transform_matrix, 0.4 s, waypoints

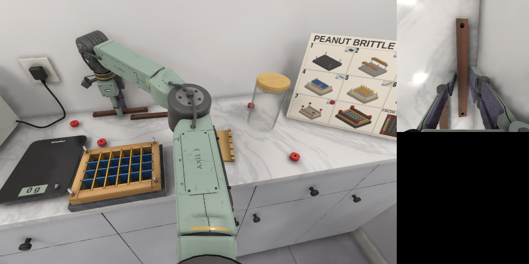R 781 404 24, 13 5 -99, 94 31 14, 29. Base. Head 9 43. Camera 238 12 449, 73 11 -68, 15 -99 0
matrix: -0.316 0.939 0.133 0.781 0.949 0.312 0.048 0.404 0.003 0.141 -0.990 0.024; gripper: 0.029
base: 0.000 0.000 0.000
head: 0.149 0.746

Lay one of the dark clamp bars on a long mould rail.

matrix: -0.305 0.944 0.129 0.781 0.952 0.302 0.045 0.404 0.003 0.137 -0.991 0.024; gripper: 0.000
base: 0.000 0.000 -0.001
